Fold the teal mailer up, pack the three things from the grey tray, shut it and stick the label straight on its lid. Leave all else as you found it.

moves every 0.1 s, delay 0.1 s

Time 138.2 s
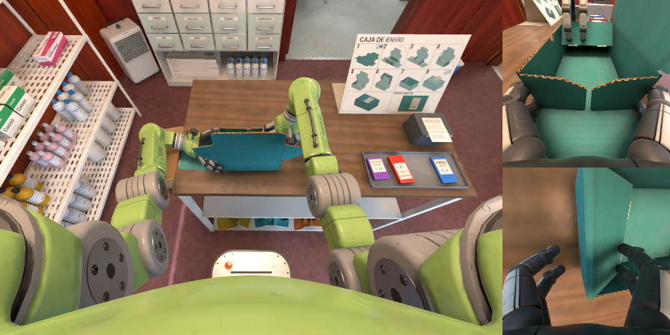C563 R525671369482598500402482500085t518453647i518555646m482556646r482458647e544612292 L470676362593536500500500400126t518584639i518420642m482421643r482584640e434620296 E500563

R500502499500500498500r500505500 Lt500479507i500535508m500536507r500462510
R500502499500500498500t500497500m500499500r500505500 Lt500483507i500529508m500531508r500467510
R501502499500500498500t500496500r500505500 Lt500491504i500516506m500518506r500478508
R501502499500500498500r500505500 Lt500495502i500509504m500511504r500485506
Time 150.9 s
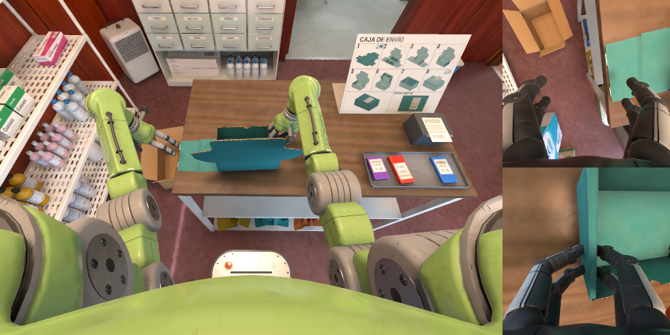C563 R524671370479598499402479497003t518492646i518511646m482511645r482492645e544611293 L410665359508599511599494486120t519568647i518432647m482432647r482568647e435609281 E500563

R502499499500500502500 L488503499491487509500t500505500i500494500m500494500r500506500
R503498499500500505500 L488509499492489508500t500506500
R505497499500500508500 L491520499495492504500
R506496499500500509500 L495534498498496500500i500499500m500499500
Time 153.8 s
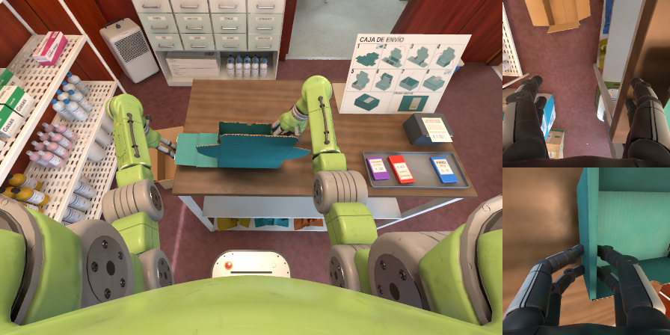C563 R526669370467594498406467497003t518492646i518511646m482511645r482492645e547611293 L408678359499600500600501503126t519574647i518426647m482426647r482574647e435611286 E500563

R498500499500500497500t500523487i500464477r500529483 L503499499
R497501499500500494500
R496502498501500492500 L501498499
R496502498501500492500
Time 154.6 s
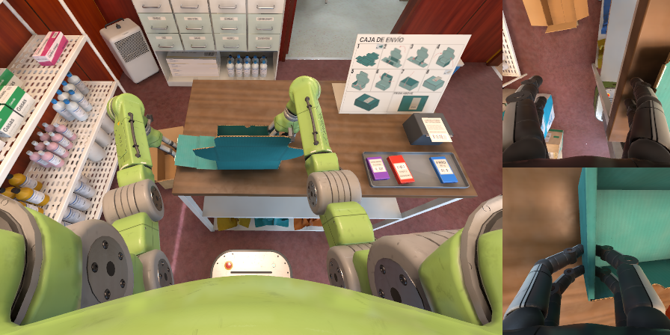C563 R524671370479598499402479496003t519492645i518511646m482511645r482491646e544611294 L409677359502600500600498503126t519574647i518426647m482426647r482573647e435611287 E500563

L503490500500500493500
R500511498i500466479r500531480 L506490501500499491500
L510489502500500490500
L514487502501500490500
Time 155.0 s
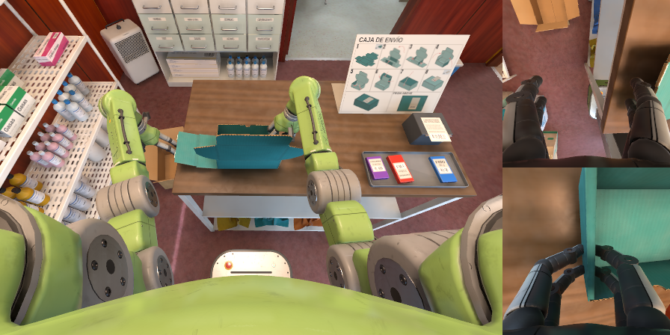C563 R524671371479598499402479496003t519492645i518511646m482511645r482492645e544611295 L411673360513599500599487504126t519574647i518426647m482426647r482574647e433608289 E500563

L517486501501500491500
L519486500500500492500
L520485501500500494500
L521484501499500496500t500499500i500501500m500501500r500499500
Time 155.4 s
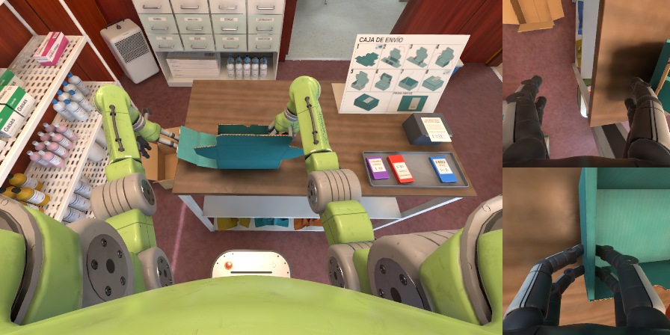C563 R524671371479598499402479496003t519492645i518511646m482511645r482492645e544611295 L419667360524597502597476503126t519574647i518426647m482426647r482574647e433604288 E500563

L521482501r500500499
L521480502500500499500t500497500i500502500m500503500r500498500
L522481502t500496501i500506502m500506502r500495502
L525481502t500486503i500522505m500522505r500479505
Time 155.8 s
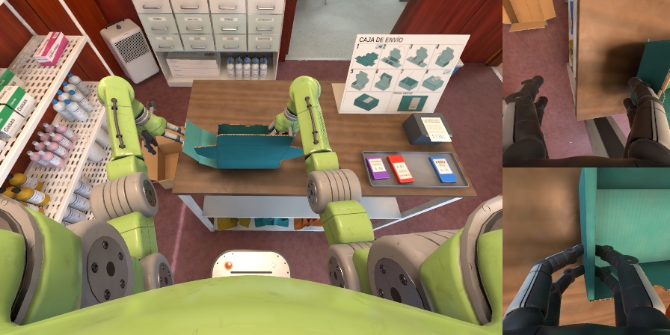C563 R524671371479598499402479496003t519492645i518511646m482511645r482492645e544611295 L427659360526597502597474503125t519570648i518429647m482430647r482570647e436601287 E500563

L526482502t500476504i500538505m500538505r500463505
L526484502t500474502i500541501m500541501r500459501
L528488501t500481499i500530497m500530497r500469497
L524492501t500516495i500477495m500477495r500523495
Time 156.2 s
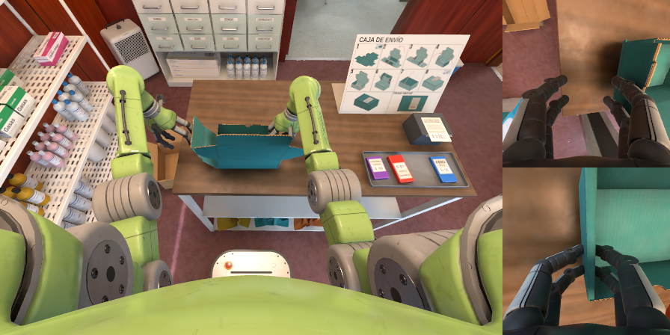C563 R524671371479598499402479496003t519492645i518511646m482511645r482492645e544611295 L438653361526597502597474503052t519541651i518472650m482473650r482527651e440598285 E500563

L513496501t500511495i500479496m500479496r500521496
L504499501t500512494i500478496m500477496r500523496
Lt499509497i500487498m500486498r500514498
R500500500 Lt500511500i500484499m500484499r500521498
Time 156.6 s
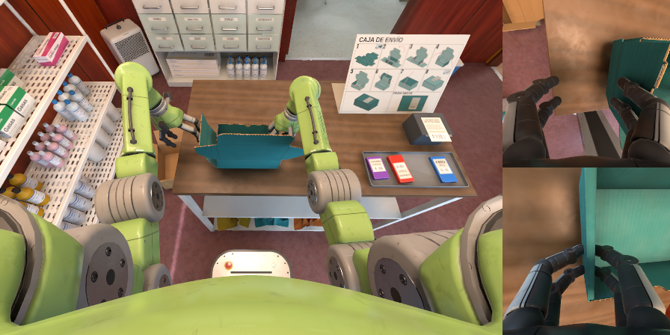C563 R524671371479598499402479496003t519492645i518511646m482511645r482492645e544611295 L442652361526597501597474503094t519557645i518447647m482446647r482552647e441597285 E500563

Lt500507502m500488500r500520498
Lt500505502r500515498
Lt500504501r500509498
Lt500501500
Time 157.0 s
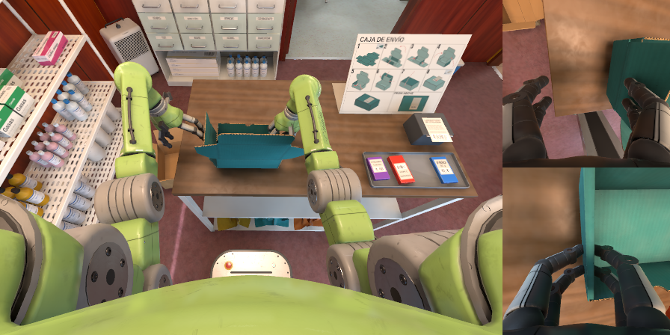C563 R524671370479598499402479497003t519492646i518510646m482511645r482492645e544611294 L442652360526597501596474503115t518566647i518435646m482434647r482571646e441597283 E500563

R500502498e500497499 Li500499500r500502499
R500506497501500500500 L503499499r500501499
R499512495 L507499500t500498500i500502500m500502500r500499500
R499513495 L516499500t500497500m500503500r500494501
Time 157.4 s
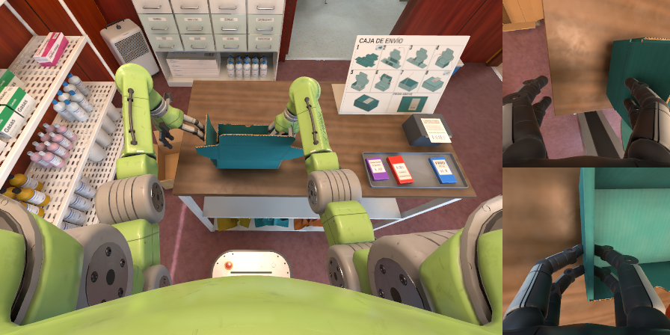C563 R524672371479598500402479496002t519492645i518510646m482511645r482492645e544611294 L443653360526597501597474503114t518565647i518435646m482435647r482570646e442597284 E500563

L525498501t500499501i500504501m500503501r500495502
L529501502t500491501i500516502m500515502r500483503
L530506502t500484502i500526502m500525502r500476503
L528511501t500477500i500535499m500535499r500465500
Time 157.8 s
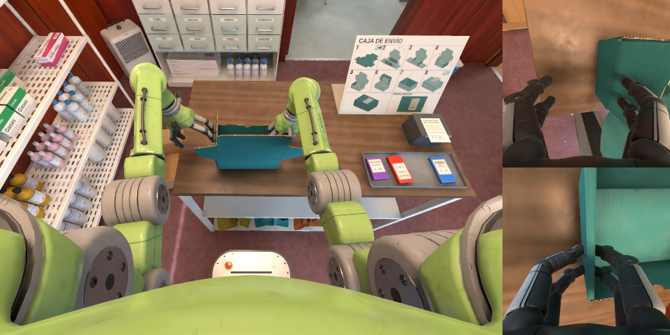C563 R524672371479598500402479496003t518492645i518511646m482511645r482492645e544611295 L453653361526597501597474503087t518553648i518451648m482450649r482552649e445597284 E500563

R501512495 L527514501500500500500t500479498i500531496m500532496r500468496
L525517501500500501500t500512498i500483498m500484498r500514497
L525519501t500512499i500482500m500483500r500516499
L522521500500500502500t500523499i500478500m500479500r500520499
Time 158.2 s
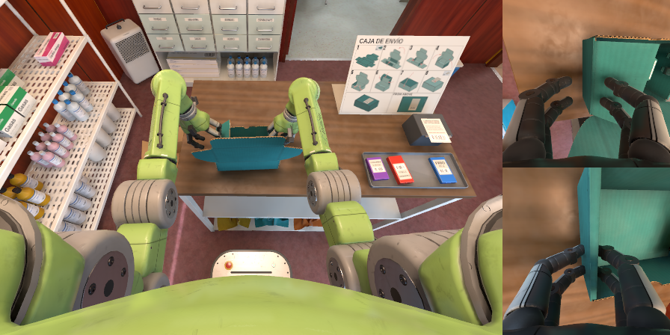C563 R524672371479598500402479496003t518493645i518512646m482512645r482493645e544611294 L464659362525597501597475504073t518546647i518457648m482457648r482541648e449600284 E500563

L518522500t500506499i500495499m500496499r500508499
L511524500500500503500t500502500i500496500m500496499r500509499
L504524500500500504500t500497500r500506499
L500516500i500498500r500505500
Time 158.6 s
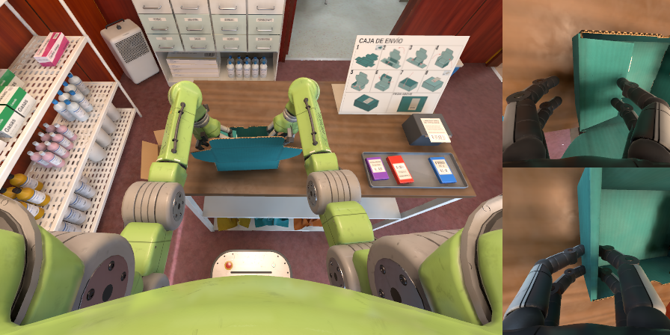C563 R524672371478598500402479496003t518493645i518512646m482512645r482493644e544611294 L468669362522598500598478504086t518552646i518451647m482451647r482552646e451604284 E500563

Lr500502500
Lt500499501m500499500
Lt500498501r500497500
L501501500i500501500m500502500
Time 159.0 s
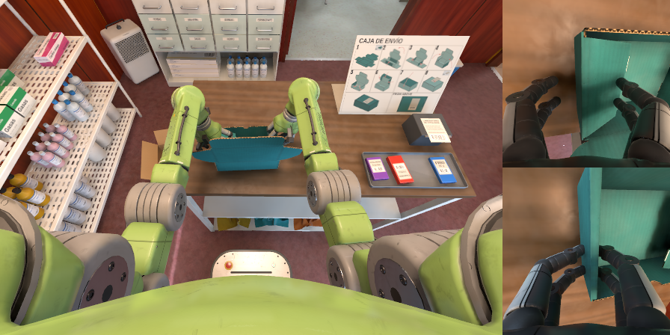C563 R524672371478598500402478496003t518493645i518512646m482512645r482493644e544611294 L468670362521598501598479504086t518552647i518450647m482450647r482554646e451605284 E500563

L498503500500500501500t500499500i500504500m500505500r500494500
L495504500500500502500r500494500
L496504500i500504500m500505500r500499501
L498503500500500502500t500499500i500504500m500505500
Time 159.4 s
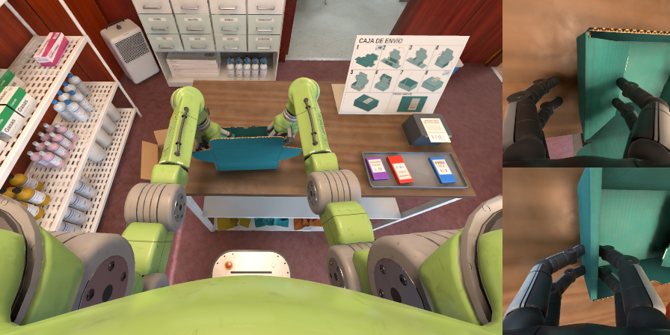C563 R524672371478598500402478496003t518493645i518512646m482512645r482493644e544611294 L466671362520598501598480504083t518552647i518453647m482455647r482552646e451605284 E500563

L500502500500500502500i500504500m500505500
L501502500500499502500i500504500m500505500r500499500
L501502500500499502500i500505500m500505500r500500499
L501502500500500503500i500505500m500505500
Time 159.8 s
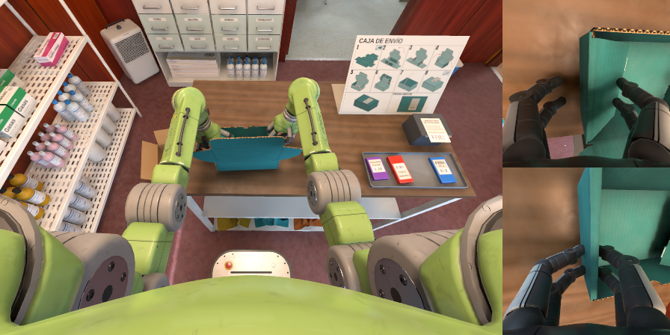C563 R524672371478598500402478496003t518493645i518512646m482512645r482493644e544611294 L466672362518598501598482504078t518552646i518458647m482461647r482552646e451605284 E500563

Li500505500m500505500
L502502500500500502500i500505500m500505500r500500501
L502502500500500502500i500505500m500505500
L502502500500500502500i500505500m500505500
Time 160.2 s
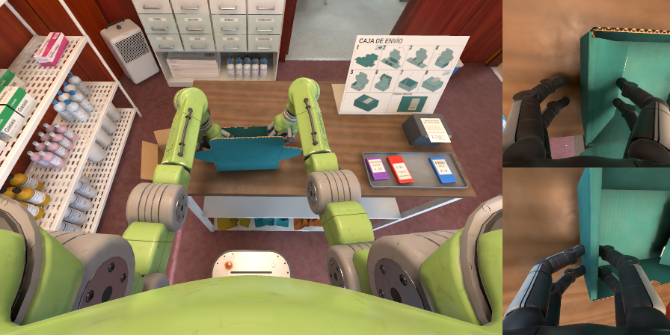C563 R524672371478598500402478496003t518493645i518512646m482512645r482493644e544611294 L466673362515599501599485504072t518552646i518464647m482466647r482553646e452605284 E500563

L501502500500500502500i500505500m500505500
L501503500500500502500i500505500m500505500
L501502500500500503500i500506500m500505500
L501502500i500506500m500505500
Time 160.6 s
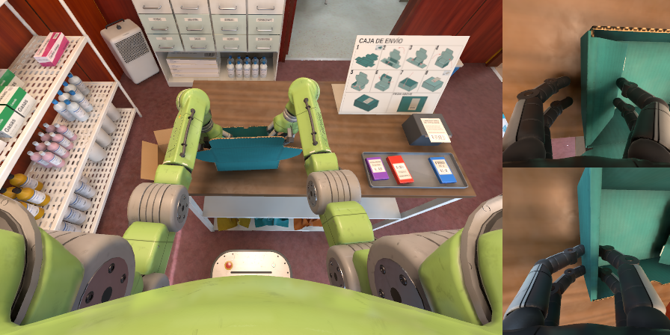C563 R524672371478598500402478496003t518493645i518512646m482512645r482493644e544611294 L466673362513599501599487504066t518552646i518470647m482472647r482553647e452606284 E500563

L501502500500500502500i500506500m500505500
L501502500499500502500i500506500m500505500
Li500506500m500505500
L501501500500500500500i500506500m500505500
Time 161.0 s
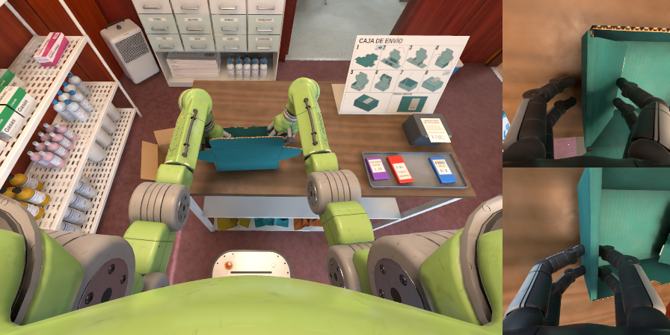C563 R524672371478598500402478496003t518493645i518512646m482512645r482493644e544611294 L466674362511599501599489504059t518552646i518477647m482478647r482553647e452605285 E500563

Li500506500m500505500
L501500500500500499500i500506500m500505500
L501500500500500498500i500506500m500505500
L500500500500500497500i500506500m500505500
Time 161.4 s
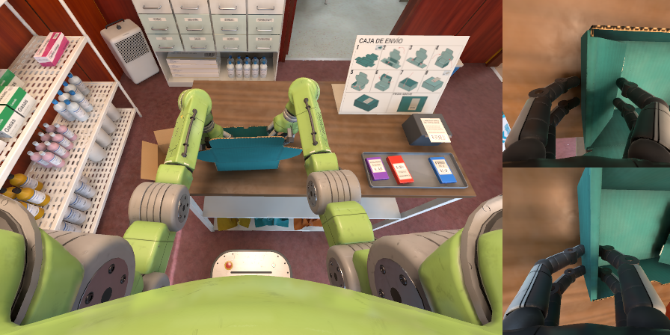C563 R524672371478598500402478496003t518493645i518512646m482512645r482493644e544611294 L466674362513599501599487504052t518552646i518484647m482484647r482553647e452606285 E500563

L500499500500500497500i500506499m500505500
L500499500500500497500i500502499m500505500
L500499500500500497500t500496500i500502499m500501500
L500499500500500496500t500486500i500514495m500512495r500486501
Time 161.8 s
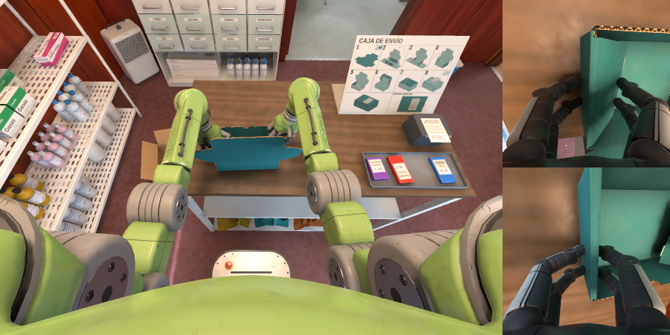C563 R524672371478598500402478496003t518493645i518512646m482512645r482493644e544611294 L466673362518598501598482504049t518552646i518487647m482487647r482554647e451606284 E500563

L500500500500500495500t500476498i500526487m500525487r500470498
R502512495 L501500500500499494500t500470495i500535478m500534478r500460493
L502500500501500493500t500479496i500531480m500530481r500471494
L505499500501500492500i500524485m500523485r500481495
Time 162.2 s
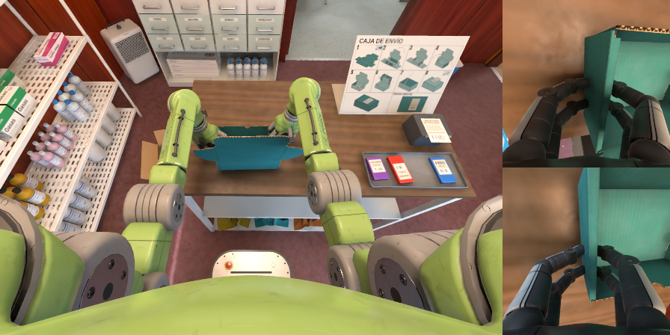C563 R525672371479598500402479496002t518493645i518511646m482512645r482493645e545611294 L465673361525597501597475504017t518532645i518498642m482499642r482532646e450606284 E500563

Li500523486m500522487r500482496
Lm500521487
L507501501500500501500
L507504501500500503500i500522487r500482495
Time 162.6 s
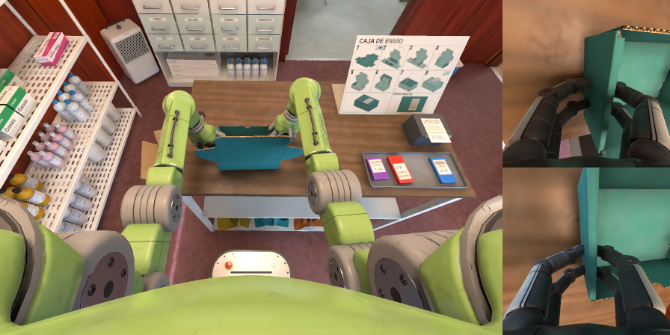C563 R525672371479598500402479496002t518493645i518511646m482512645r482493645e545611294 L465674361527596501596473505017t518532645i518499642m482499642r482532646e449606284 E500563

L508507501500501505500
L508508501500501505500m500521487
L507508501500500504500
L506507500
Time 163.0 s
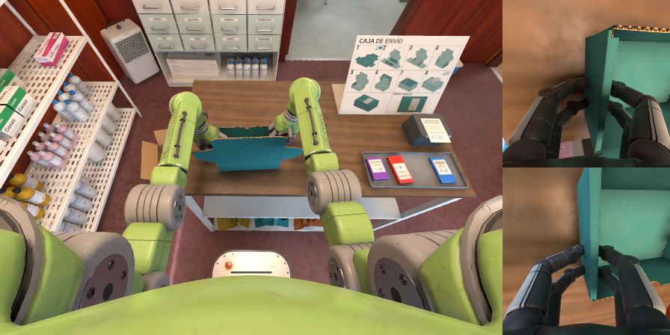C563 R525672371479598500402479496003t518493645i518511646m482512645r482493645e544611295 L465676362521598501598479504016t518531645i518498643m482499642r482531646e450607285 E500563

L506507500m500521487
Li500523485m500521486r500482496
hold
L506507500
L506506500
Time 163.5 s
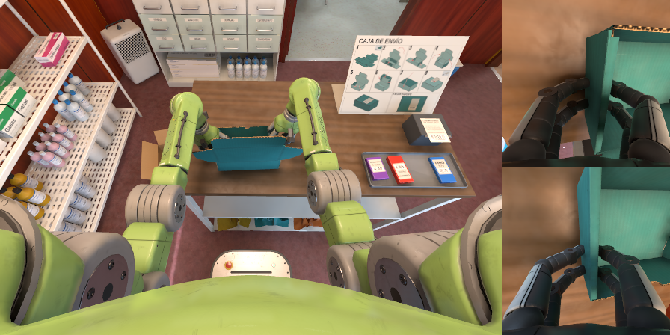C563 R525672372479598500402479496003t518493645i518511646m482512645r482493645e544611295 L465676362521598502598479504016t518531645i518499642m482499642r482531645e450607285 E500563

L506499500499500499500
L505491500499500497500
L505488501500500494500
L504490500501500492500
L504494500501501490500i500522486
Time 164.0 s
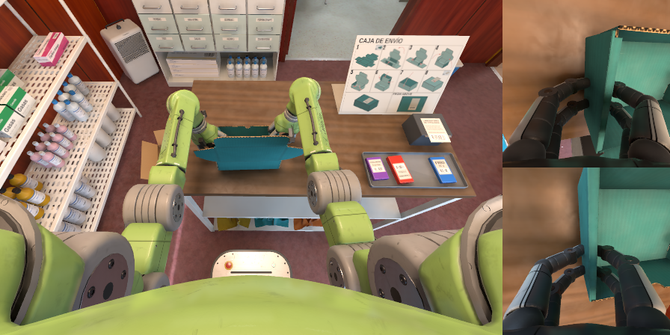C563 R525672371479598500402479496002t519492645i518511646m482512645r482492645e544611294 L465673361526596501596474505015t518530645i518499642m482499641r482530646e449605284 E500563

L504496501500501490500
L504498501500500491500i500520487m500519488
L505498501501500492500i500520487
hold
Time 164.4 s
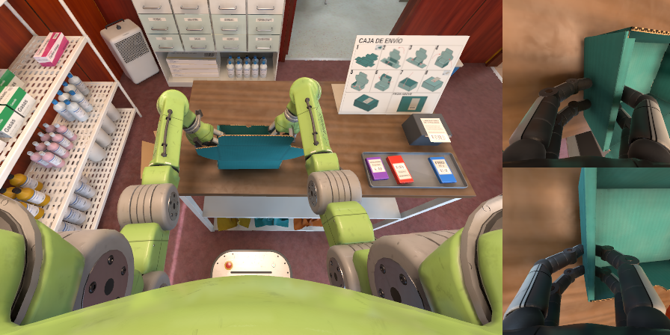C563 R525672371479598500402479496002t518492645i518511645m482511645r482492645e544611294 L464672361537593502593463504012t518529645i518501641m482501640r482529646e447605284 E500563

L506499501500501498500
L506502501500501504500
L507505501500500509500
L508507501500500512500
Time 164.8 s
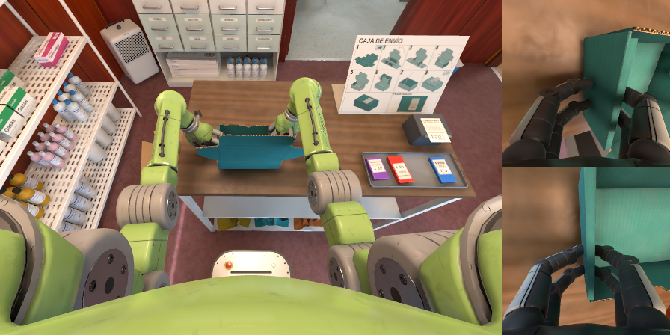C563 R525672371479598500402479496003t518492645i518511645m482511645r482492645e544611294 L464672361534594502594466504011t518528644i518501641m482502640r482528646e448605284 E500563

L508507501500500513500
L507507501500500508500r500487497
L507506501500500503500i500520486m500519487
L507504501t500495499
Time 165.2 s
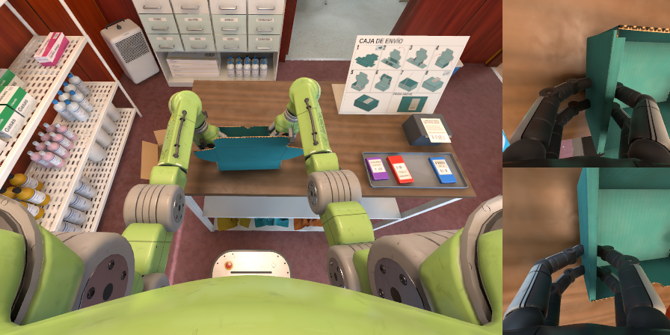C563 R525672371479598500402479496003t518492645i518511645m482511645r482492645e544611294 L465675361520598501598479505009t518526644i518501641m482501641r482526645e450606284 E500563

L507502501
hold
hold
L507504501
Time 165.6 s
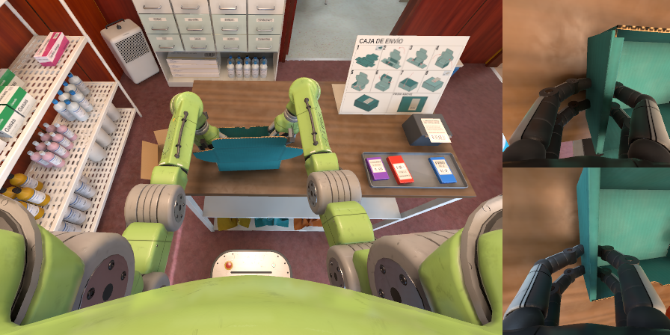C563 R525672371480598500402480496003t518492645i518511646m482511645r482492645e544611294 L465676361520598501598480505009t518526644i518501641m482501641r482526645e450606284 E500563

L507507501
Lt500494499i500519487m500518488
Li500519488
Lr500487497
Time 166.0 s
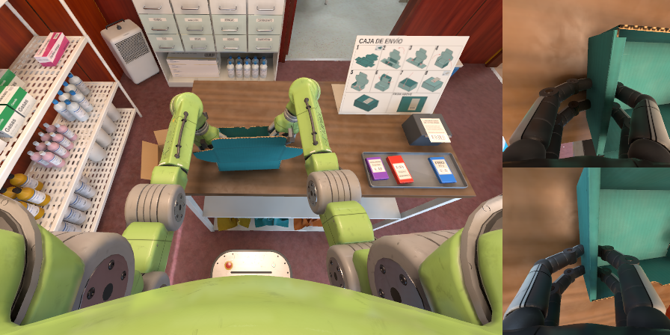C563 R525672371480598500402480496003t518492645i518511646m482511645r482492645e544611295 L465676362521598501598479504009t518527644i518502640m482502640r482526645e450606285 E500563

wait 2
L507508500
L507511500
L508511500
L508511500m500516490
Li500517489
hold
L508509500t500495499i500515492m500514493r500489498
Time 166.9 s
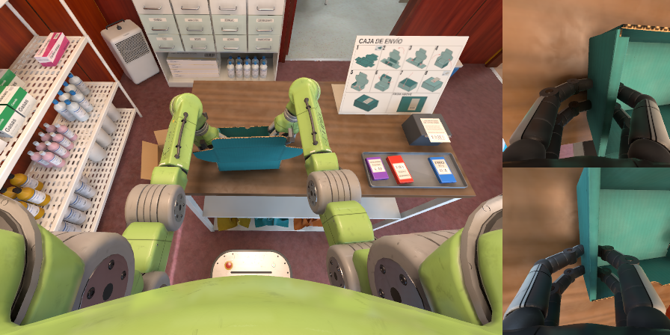C563 R525672372480598500402480496003t518492645i518511646m482511645r482492645e544611295 L464677362521598502598479504009t518528645i518503639m482503639r482527645e450607285 E500563

L508504500t500498499i500511494m500510495r500493499
L508499500t501500500i500509496m500508497r500496500
L508499500t500502500i500508496m500506497r500499500
L508499501i500508496m500506497
Lt500502500i500507496m500506497r500501500
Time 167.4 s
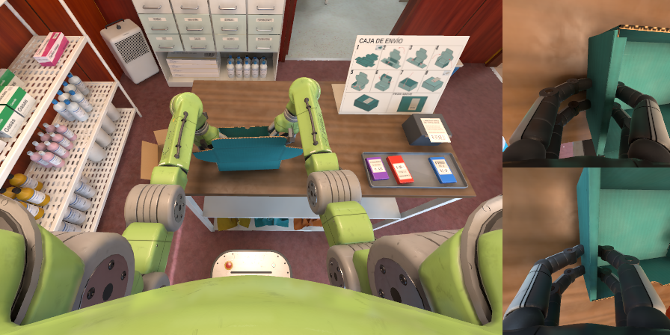C563 R525672371480598500402480496003t518492645i518511646m482511645r482492645e544611294 L465676362520598501598480505012t518529645i518501641m482501640r482528646e450606284 E500563

Lt500501501i500509496m500508497r500499500
Lt500497500i500513493m500512494r500494499
Lt500493499i500516490m500515491r500490498
Lt500495499i500515491m500514492r500493498
Lt500498502i500473506m500473506r500497501
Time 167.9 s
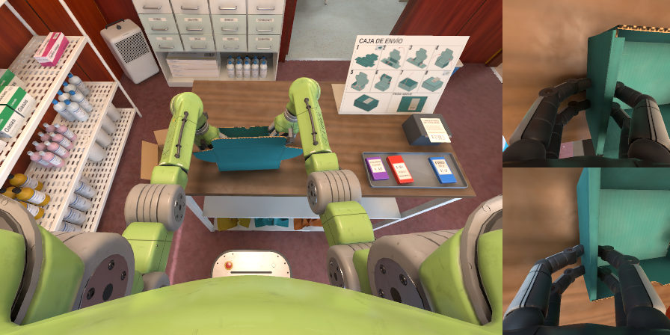C563 R525672371480598500402480496003t519492645i518511646m482511645r482492645e544611295 L465676362520598501598480505010t519527645i518501641m482501640r482526646e450606285 E500563

R501500500 L501500500500500500500t500495502i500468506m500468506r500496501
Li500466506m500467506r500496502
R501501500501500500500 Li500489502m500489502r500496501
L499500498i500503500m500502500r500495500
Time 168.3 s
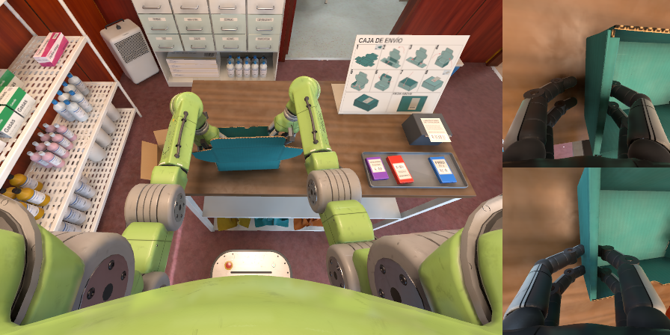C563 R524672371479598499402479496003t519492645i518511646m482512645r482492645e543611294 L464676361520598501598479505039t519525647i518470647m482470647r482525648e449606283 E500563

Lt500496499m500507499r500495499
R501503498t500527483i500458471m500461474r500536474 Li500505499
R500508497500501500500t500529481i500455467m500458470r500539471 L501502499m500503500r500495498
R499511495499501500500r500540470 L502498499t500497499i500504499m500503500
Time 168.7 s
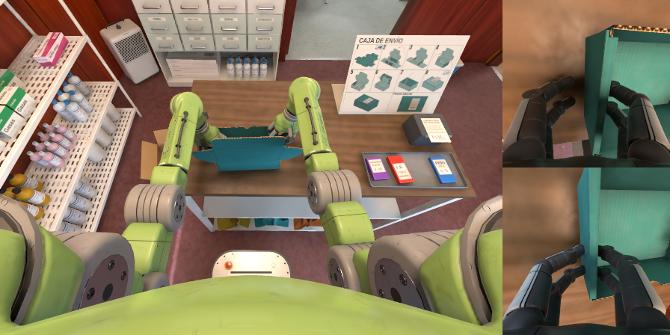C563 R524672371479598500402479496002t519493645i518511646m482512645r482493644e544611294 L465676361521598501598479505033t519524647i518476647m482476646r482524648e450606284 E500563

R499512495t500529481i500455466m500458469 L501482499t500492498i500510498m500509498r500487496
Rm500457469 L500465500500501501500t500484494i500522492m500521492r500476491e501490500
L500456501500501502500t500479491i500528487m500528487r500469486e502491501
L499460501499500504500t500488495i500515493m500515493r500480491e502494503
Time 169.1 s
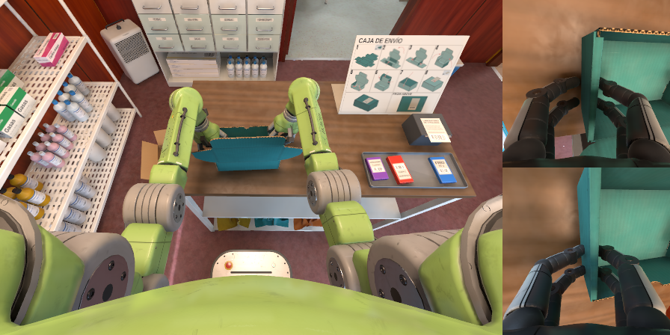C563 R524672371479598500402479497002t519493644i518512646m482512645r482493644e543611294 L466667361520598501598480504008t519514644i518490642m482490642r482514645e450603284 E500563

Re500505498 L498475501t500496499i500502500m500501500r500489496e502497504
Ri500455468m500458471 Lt500491496i500506498m500505498r500483492
Lt500480489i500520489m500519489r500468481
Lt500473484i500528481m500528482r500461473
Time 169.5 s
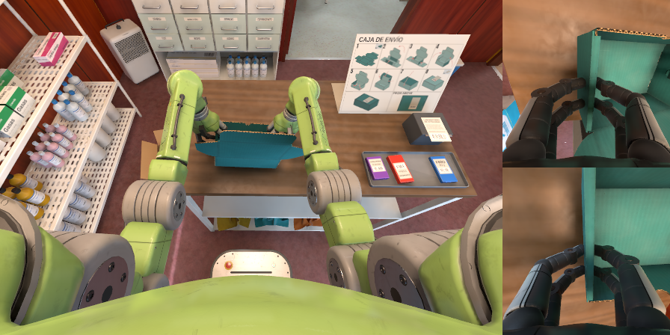C563 R523672371478598500402478497002t519493644i518511645m482511644r482493645e543611294 L466658361517599501598483505007t519515645i518492642m482492642r482515645e451602284 E500563

Lt500474485i500527482
Lr500462474
L496498500
hold
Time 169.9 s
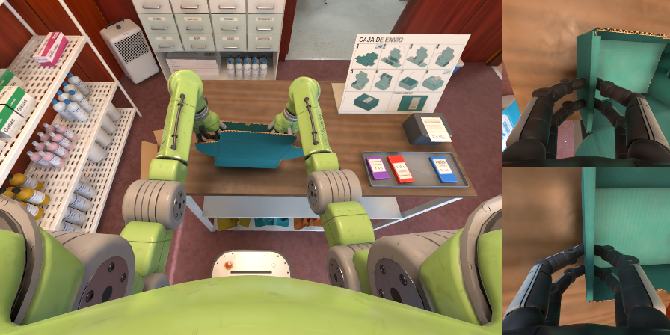C563 R523672371478598500402478497002t519493644i518511645m482511644r482493644e543611294 L466659361517599500599483504005t519514644i518493641m482493641r482514645e451602284 E500563

L496499500
L496500500
L497504500
L497508500
L497510500
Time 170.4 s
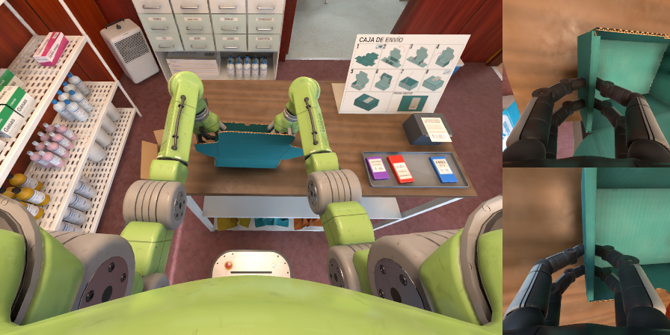C563 R524672371478598500402478497002t519493644i518511645m482511644r482493644e544611294 L466661361516599500599484504003t519513643i518493641m482493641r482512644e451603284 E500563

L498509500t500478487i500527481m500527482r500465476
hold
hold
L501500500
